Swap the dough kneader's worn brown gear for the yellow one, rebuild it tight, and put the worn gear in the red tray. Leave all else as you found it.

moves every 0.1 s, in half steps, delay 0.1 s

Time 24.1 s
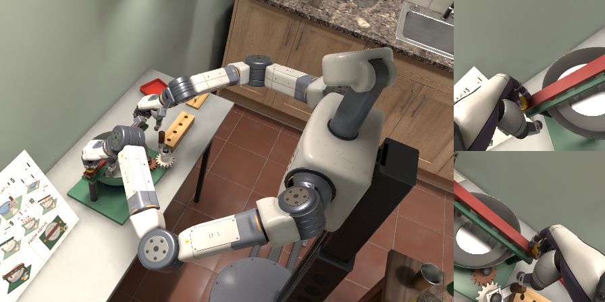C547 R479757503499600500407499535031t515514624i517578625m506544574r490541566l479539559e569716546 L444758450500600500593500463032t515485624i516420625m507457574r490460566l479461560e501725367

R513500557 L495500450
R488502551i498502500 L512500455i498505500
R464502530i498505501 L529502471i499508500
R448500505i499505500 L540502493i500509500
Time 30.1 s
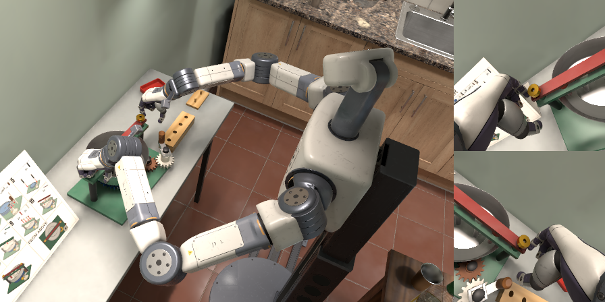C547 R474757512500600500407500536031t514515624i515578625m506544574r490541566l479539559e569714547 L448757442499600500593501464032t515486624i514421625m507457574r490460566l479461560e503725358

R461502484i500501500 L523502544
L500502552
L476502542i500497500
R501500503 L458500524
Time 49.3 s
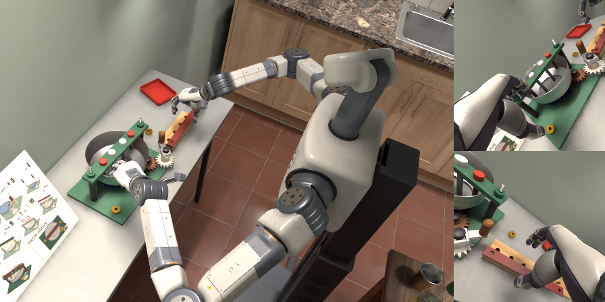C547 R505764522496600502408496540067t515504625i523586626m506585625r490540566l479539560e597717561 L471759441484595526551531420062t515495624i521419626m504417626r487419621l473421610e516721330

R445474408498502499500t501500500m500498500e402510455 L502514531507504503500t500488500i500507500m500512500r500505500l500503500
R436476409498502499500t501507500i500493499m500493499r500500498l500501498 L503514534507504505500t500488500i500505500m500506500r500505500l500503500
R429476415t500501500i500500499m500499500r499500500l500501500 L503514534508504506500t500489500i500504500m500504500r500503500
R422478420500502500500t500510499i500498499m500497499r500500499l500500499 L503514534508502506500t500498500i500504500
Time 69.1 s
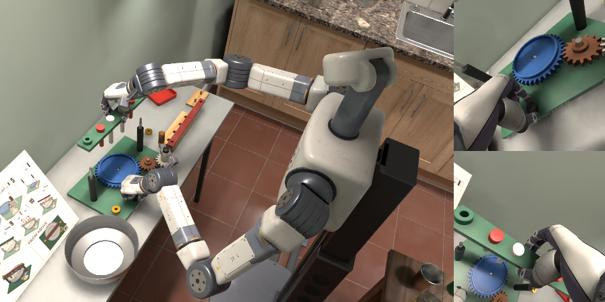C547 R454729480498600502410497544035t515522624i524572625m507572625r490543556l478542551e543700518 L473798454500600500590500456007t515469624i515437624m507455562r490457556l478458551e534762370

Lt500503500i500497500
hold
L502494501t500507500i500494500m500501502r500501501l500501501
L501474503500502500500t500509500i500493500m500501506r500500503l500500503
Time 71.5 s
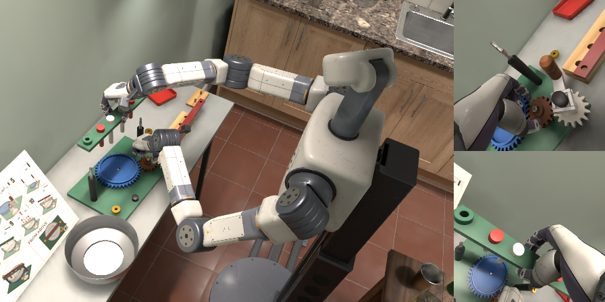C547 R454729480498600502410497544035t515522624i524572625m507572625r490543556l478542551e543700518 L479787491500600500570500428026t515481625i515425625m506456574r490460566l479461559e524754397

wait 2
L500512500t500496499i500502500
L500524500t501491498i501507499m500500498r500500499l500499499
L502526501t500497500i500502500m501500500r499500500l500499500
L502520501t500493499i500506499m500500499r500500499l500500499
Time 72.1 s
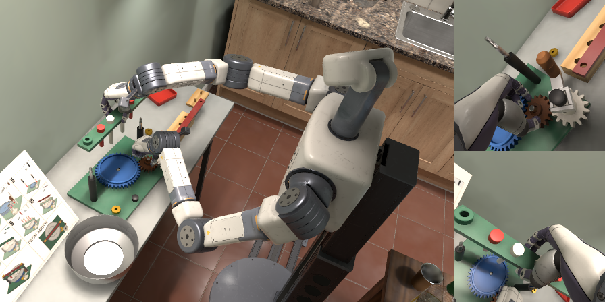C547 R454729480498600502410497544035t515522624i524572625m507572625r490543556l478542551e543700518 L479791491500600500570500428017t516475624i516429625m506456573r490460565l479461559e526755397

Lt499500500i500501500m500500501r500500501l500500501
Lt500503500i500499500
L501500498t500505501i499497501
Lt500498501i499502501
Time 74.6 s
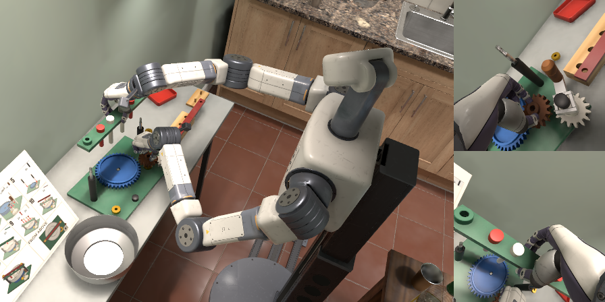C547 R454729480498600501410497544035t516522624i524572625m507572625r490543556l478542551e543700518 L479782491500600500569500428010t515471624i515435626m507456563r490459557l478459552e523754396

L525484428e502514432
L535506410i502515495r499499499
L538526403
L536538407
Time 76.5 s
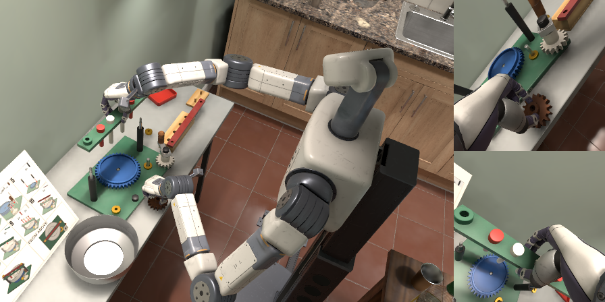C547 R454729480498600502410497544035t516522624i524572625m507572625r490543556l478542551e543700518 L492799455500600500570500428013t515473625i515434625m507455563r490458556l478458551e537762361

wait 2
Lt500502500
Lt500502500
L498486499t500508500i500492500m500501505r500502503l500501503
L498462499t500509500i500490500m500502507r500502506
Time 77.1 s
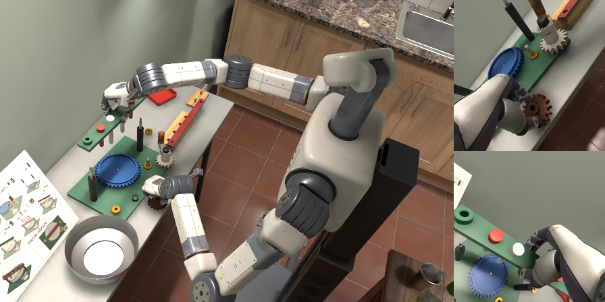C547 R454729480498600502410497544035t516522624i524572625m507572625r490543556l478542551e543700518 L492798455500600500570500428019t515477624i515430625m507455564r490458557l478459552e537762361

L492434488t500505500i500494500m500502508r500502506l501503504
L482416469t500501500i500499500m500500506r500500503l501501504
L468412446t500499500i500502500m500499504r500500502l501501504
L459422427t500499500r500500502l500499503
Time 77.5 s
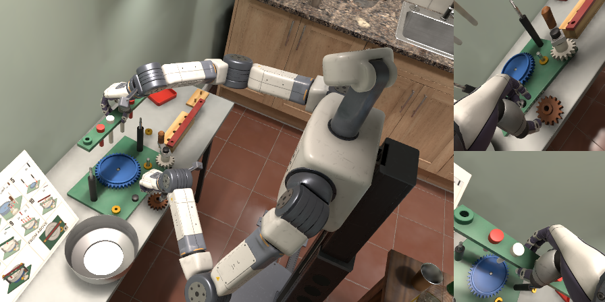C547 R454729480498600501410497544035t516522624i524572625m507572625r490543556l478542551e543700518 L488783450500600500570500428027t515482624i515424625m507457573r490460562l479461557e532757357

L453440416t500499500l500500502
L446452406m500500501r500500502
L445466404r500500502
L443474401
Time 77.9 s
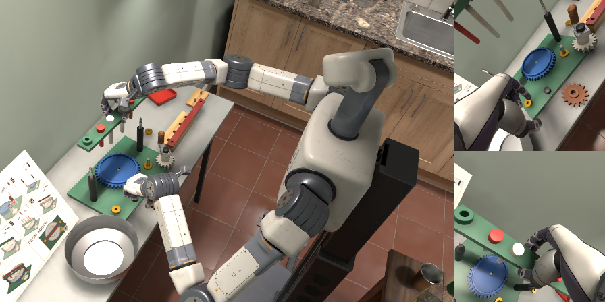C547 R454729480498600501410497544035t516522624i524572625m507572625r490543556l478542551e543700518 L477772431500600500570500428026t515481624i515425625m507456574r490460565l478461559e529748343

L442482398
L440486398
L442494398
L440498398
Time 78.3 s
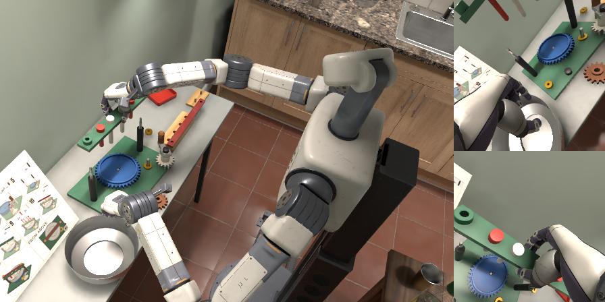C547 R454729480498600501410497544035t516522624i524572625m507572625r490543556l478542551e543700518 L465770411500600500569500428026t515481624i515425625m507456574r490460566l478461559e531739329

L440502398
L440506398
L440510398
L442514398
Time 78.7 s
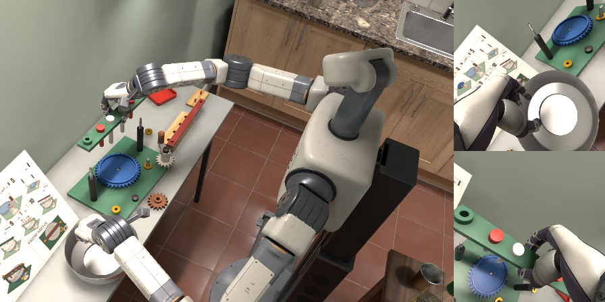C547 R454729480498600501410497544035t516522624i524572625m507572625r490543556l478542551e543700518 L453771390500600500569500428026t515481624i515425625m507456574r490460566l478461559e533732321

L442520398
L443524401
L445530404
L445536404
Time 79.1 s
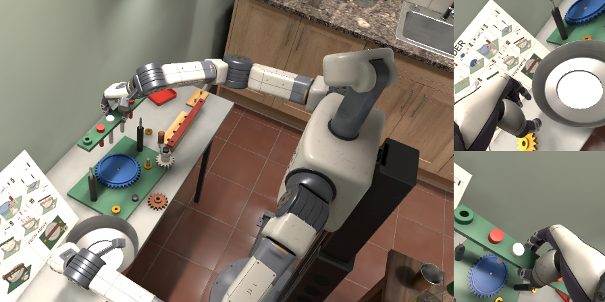C547 R454729480498600501410497544035t516522624i524572625m507572625r490543556l478542551e543700518 L441776369501600501569500428026t515481624i515425625m507456574r490460566l478461559e532730321

L447548407
L450560412
L461566432
L475568455
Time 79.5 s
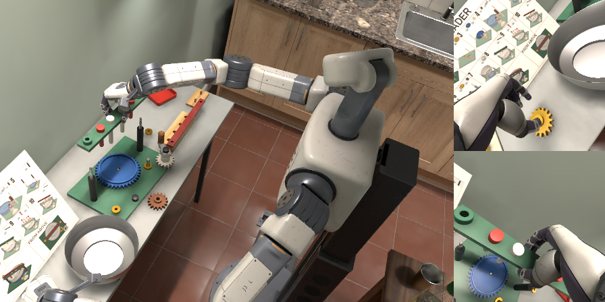C547 R454729480498600502410497544035t516522624i524572625m507572625r490543556l478542551e543700518 L430789351501600501569500428026t515481624i515425625m507456574r490460566l478461559e526732327

L488552478
L497526492
hold
L503500499
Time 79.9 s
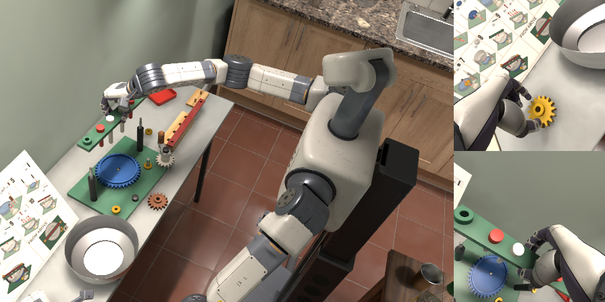C547 R454729480498600502410497544035t516522624i524572625m507572625r490543556l478542551e543700518 L429794349500600501569500428026t515481624i515425625m507456574r490460566l478461559e524734331

hold
hold
L502512501
L501522503t500495500i500504500m500500499
Rt506543482 L503526503t500497500i500503500m499500500
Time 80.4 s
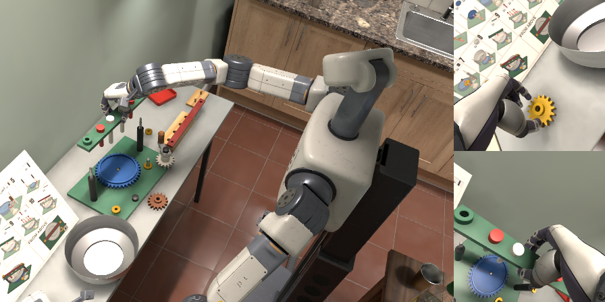C547 R454729480498600502410497544035t516522624i524572625m507572625r490543556l478542551e543700518 L429796349500600500569500428025t515481624i515425625m507456574r490460566l478461559e524735332

L502518501t500495499i500505499
L502512501t500501500i500499500m500500501
Lt500495499i500505499m500500499
Lt501491499i501509499m500500497r500500497l501500498
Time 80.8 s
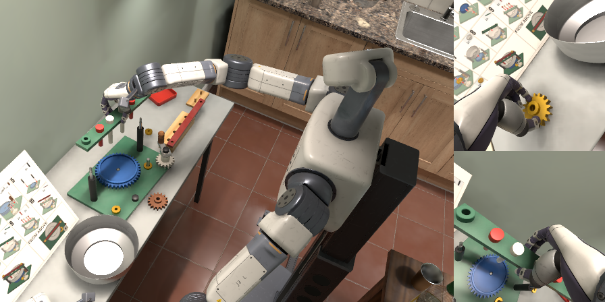C547 R454729480498600502410497544035t517521624i524572625m507572625r490543556l478542551e543700518 L429799350500600500570500428020t515477624i515429625m506456574r490460566l478461559e524736333

Lt501487497i502513497
Lt501489498i501511498m500500497r500500497l501499497
Lt501489498i501511498m500500497r500500497
Lt500492498i500508498m500500497l501500498
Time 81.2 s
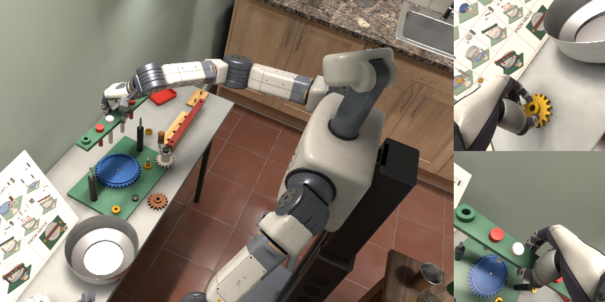C547 R454729480498600502410497544035t517521624i524572625m507572625r490543556l478542551e543700518 L430799350500600500569500428012t516472623i516434624m506456570r490460563l479460556e524736333

Lt500496499i500504499m500500497r500500497l500500498
Lt500497499i500502499m500500497l500500498
Lm500500497r500499498l500499498
Rt503543482 Lt500495500i500504500m500499498
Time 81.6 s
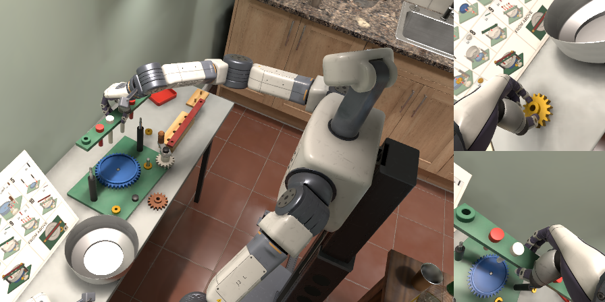C547 R454729480498600502410497544035t517521624i524572625m507572625r490543556l478542551e543700518 L430799350500600500569500428013t515473624i515434624m506456566r490460559l479460554e524736333

L502486501l500499499
L502460501r500499499
L503430510t500496499i501505499
L509404525t500494498i501508498r500499499
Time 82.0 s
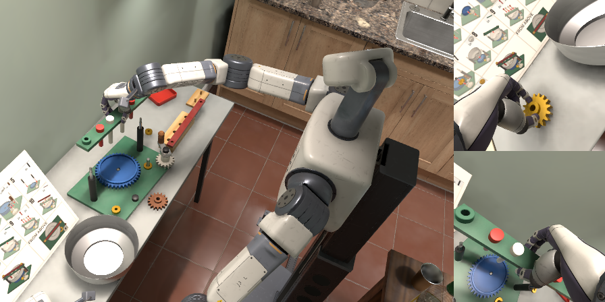C547 R454729480498600502410497544035t517521624i524572625m507572625r490543556l478542551e543700518 L430794350500600500570500428013t515472624i515433625m506456565r490459558l478459553e525734330

L517398548e517466459
L526406569t500493498
L530426586500498500500t500492498i501509498r500499499l500500499
L534440596t500490498i502511498m500500499
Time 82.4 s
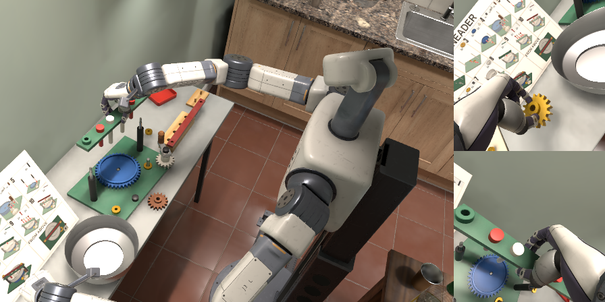C547 R454729480498600502410497544035t517521624i524572625m507572625r490543556l478542551e543700518 L434773363500600500570500429012t515472624i515434625m506456564r490458558l478459552e528728323

L536454601t500489498i502512497
L536464606t501488497i502513496m500499499r500499499l500499499
L539472609t501486497i502514496
L539478609t501486496
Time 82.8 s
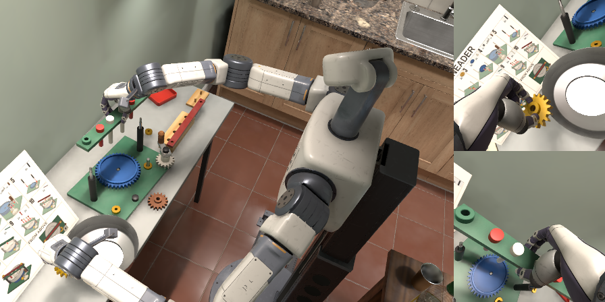C547 R454729480498600502410497544035t517521624i524572625m507572625r490543556l478542551e543700517 L442766385500600499570500429012t515472624i515435625m506455563r490457556l478458551e527729325

L540484612503498499500
L538490613
L539494611t501488497i502513497
L540498614500500500500t501489497i502511497m500500499
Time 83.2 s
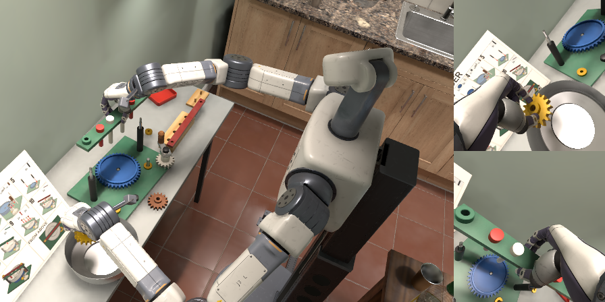C547 R454729480498600502410497544035t517521624i524572625m507572625r490543556l478542551e543700517 L450763408500600500571500430012t515471624i515434625m506455563r490457556l478458551e522734333

L540500612t500494499i501507498
L539502611t500495499m500500501
Rt502543482 L540506612500498500500m500501502r500501501l501501501
L540510612
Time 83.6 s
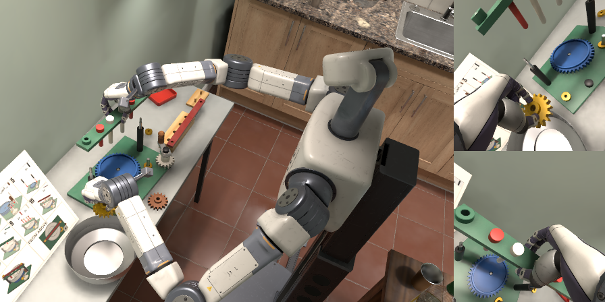C547 R454729480498600502410497544035t517521624i524572625m507572625r490543556l478542551e543700517 L457764428500600500571500430013t515472624i515434625m506455563r490457556l478458551e518741348

L540512614i500506499
L540514614
L540516612
L541520610502498501500
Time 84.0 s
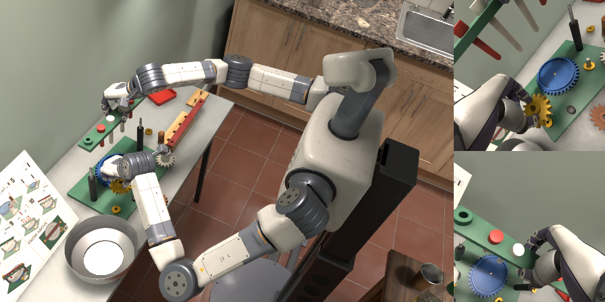C547 R454729480498600502410497544035t515522624i524572625m507572625r490543556l478542551e543700517 L464767451500600500572500430012t515472624i515434625m506456564r490458557l479459552e515746366

L540522607
L539526609
L538528608t500493498i501508498m500500501
L538534607t501491498i502509498
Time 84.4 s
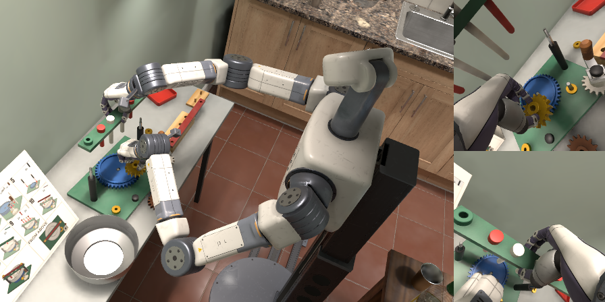C547 R454729480498600502410497544035t515522624i524572625m507572625r490543556l478542551e543700517 L472772473500600500572500431012t515472624i515434625m506456564r490458557l479459552e517749384

Rt505543482m499478490 L534542590499498502500t501490497i502511497m500499499
L524546564t501489497i502512497r499499499l500499499
L513538536t501487497i502513496
L505520513t501486497i502515496m500500499
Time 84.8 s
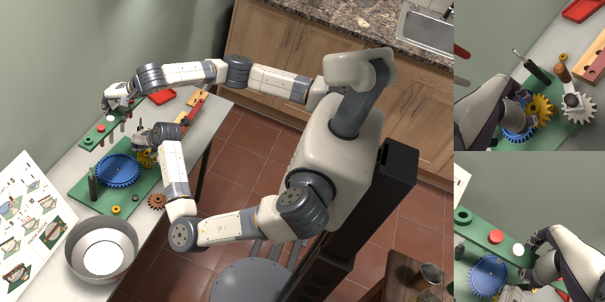C547 R454729480498600501410497544035t515522624i524572625m508572625r490543556l478542551e543700518 L478780490500600499573500432012t515472624i515434625m506455563r490457557l478458552e520751396

Lr500500499
Lt500488497i501512497
hold
Li502512496
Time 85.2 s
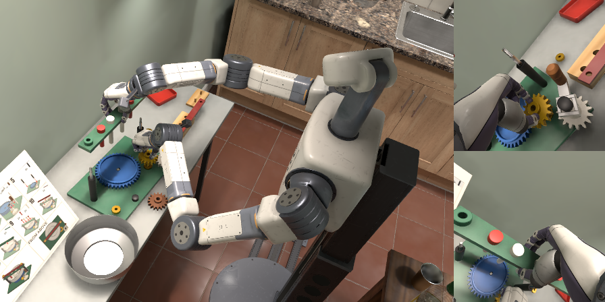C547 R454729480498600502410497544035t515522624i524572625m508572625r490543556l478542551e543700518 L478782491500600500573500432012t515472624i515435625m506455563r490457556l478458551e521751396

L500500500500506500500
L500502500500510500500
Rt506543482 L498506499500508500500
L500510500500504500500
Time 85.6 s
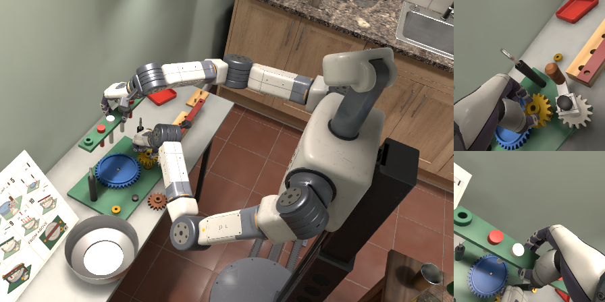C547 R454729480498600502410497544035t515522624i524572625m508572625r490543556l478542551e543700518 L478783491500600500570500428012t515472624i516435625m506455563r490457556l478458551e520751396

L502512501
L503512499
L500500500t502486496i502513496
L500498500
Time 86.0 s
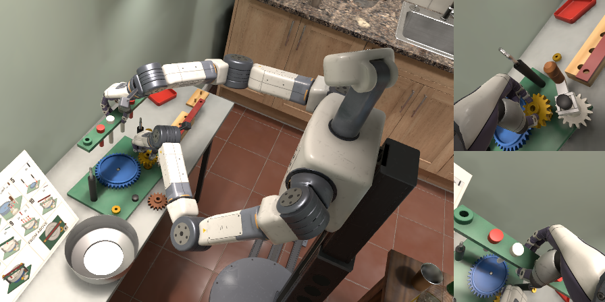C547 R454729480498600502410497544035t516521624i524572625m508572625r490543556l478542551e543700518 L478784491500600500569500428012t515472624i516435625m506455563r490457556l478458551e520751396

L499492502
hold
hold
hold
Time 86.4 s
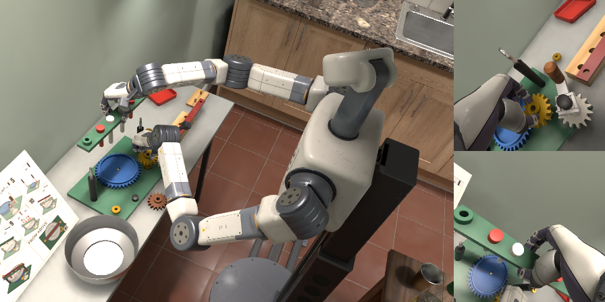C547 R454729480498600502410497544035t516521624i524572625m508572625r490543556l478542551e543700518 L478783491500600500569500428011t515472624i516435625m506455563r490457556l478458551e520751396

hold
hold
L503498499500502500500
L503496499500504500500
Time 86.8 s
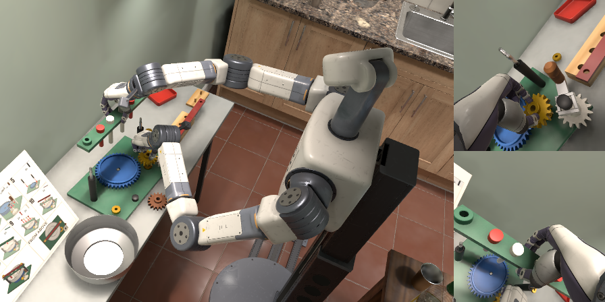C547 R454729480498600502410497544035t516521624i524572625m508572625r490543556l478542551e543700518 L478783491500600500569500428011t515472624i516435625m506455563r490457556l478458551e520751396

L503498499
L501504498
L501510498
L500512500
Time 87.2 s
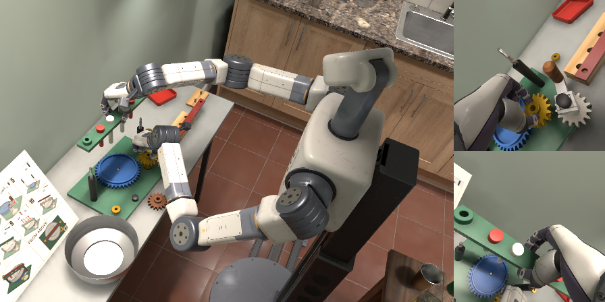C547 R454729480498600502410497544035t516521624i524572625m508572625r490543556l478542551e543700518 L478784491500600500568500427011t515472624i516435625m506455563r490457556l478458551e520751395

L502512501
L502512501
L501512498
L500510500
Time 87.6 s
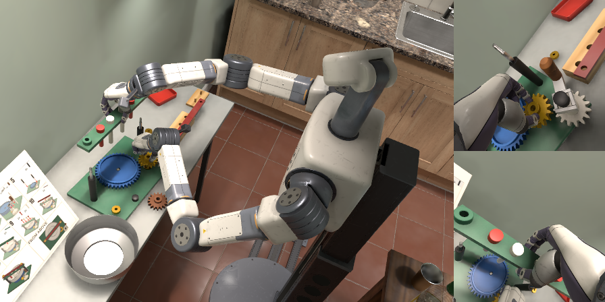C547 R454729480498600502410497544035t516521624i524572625m508572625r490543556l478542551e543700518 L478787491500600500568500427011t515472624i516435625m506455563r490457556l478458551e521752395

L500510500
L502510501
L503510499
L503512499
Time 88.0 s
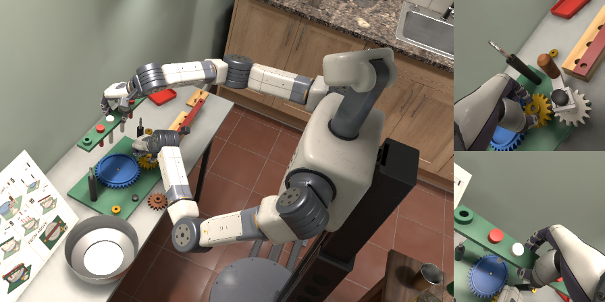C547 R454729480498600502410497544035t516521624i524572625m508572625r490543556l478542551e543700518 L478789491500600500568500427011t516472624i516435625m506455563r490457556l478458551e522752395

L500512500
L500512500
L500510500
L503510499
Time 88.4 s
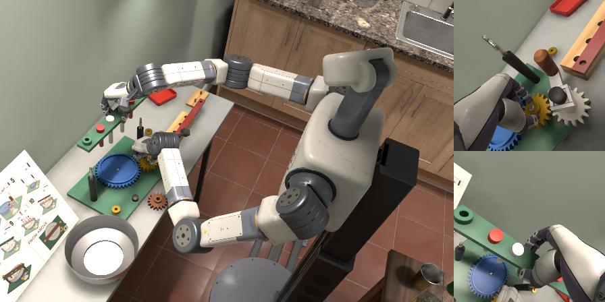C547 R454729480498600502410497544035t516521624i524572625m508572625r490543556l478542551e543700518 L478792491500600500568500427011t516472624i516435625m506455563r490457556l478458551e522753395

L502510501
hold
hold
hold
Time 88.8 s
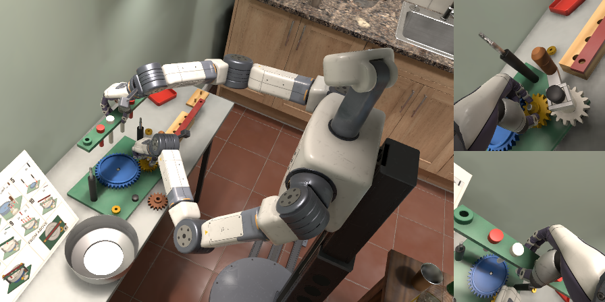C547 R454729480498600502410497544035t516521624i524572625m508572625r490543556l478542551e543700518 L478792491500600500568500427011t516472624i516435625m506455563r490457556l478458551e523753395

L500500500
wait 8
Lt501493498i501507498
Lt500501500i500501500
Lt500502500i500498500
Lt500504500i500496500
hold
Lt500502500
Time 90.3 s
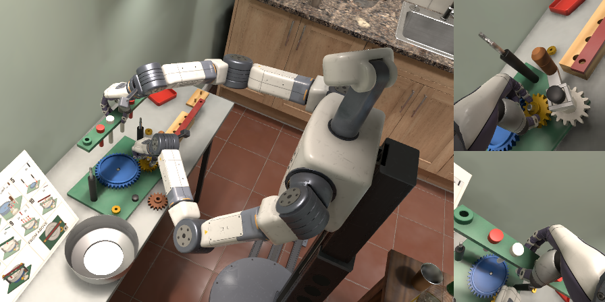C547 R454729480498600502410497544035t516521624i524572625m508572625r490543556l478542551e543700518 L478792491500600500568500427016t516475624i516432625m506455563r490457556l478458551e523753395

hold
Lt500501500
L500488500t500503500i500498500
L501470498
L497454481500494500500t500503500m500501503r500501502l500501502
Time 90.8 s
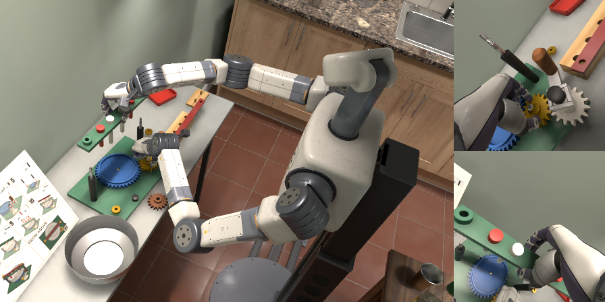C547 R454729480498600502410497544035t516521624i524572625m508572625r490543556l478542551e543700518 L478790491500600500568500427020t516478624i516429625m506455563r490457556l478458551e522753395

L494454452500484500500t500501500m500501506r500501504
L490468420500476500500i499499500r500503505l501502505
L486488397500474500500m500500506r500501506l500501503
L486510388500472500500m500500506r500500504
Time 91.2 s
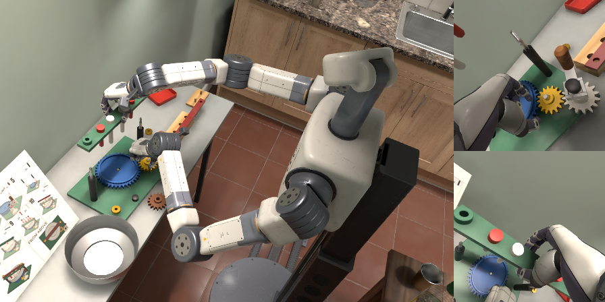C547 R454729480498600501410497544035t516521624i524572625m508572625r490543556l478542551e543700518 L476783477500600500578500437021t515479624i515428625m506456569r490460561l478460555e522754385

L484524385500470500500r500499503l501502503
L486534397500472500500r500500502
L490538420498478499500m500500501l501501503e522508442
L495532450498484499500r500501501e513504462
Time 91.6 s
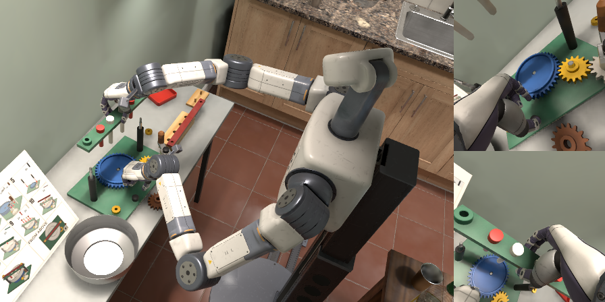C547 R454729480498600502410497544035t516521624i524572625m508572625r490543556l478542551e543700518 L473790456500600500588500453021t515479624i515428625m506457574r490459565l479462558e528758369

L498514480r500501501e506502485
hold
hold
hold
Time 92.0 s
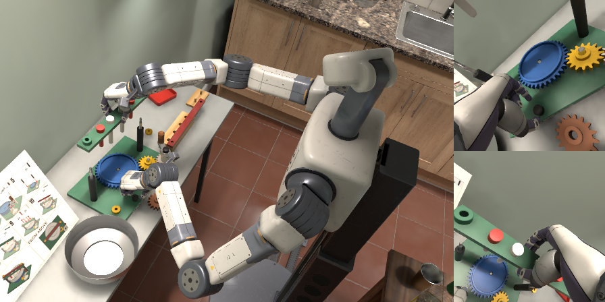C547 R454729480498600501410497544035t516521624i524572625m508572625r490543556l478542551e543700518 L473791453500600500590500456021t515479624i515428625m506457574r490460566l479461559e528758367

hold
L500516500t500497500i500503500
L500532500t500493499i501506499l500499500
L503534499t500498500i500502500
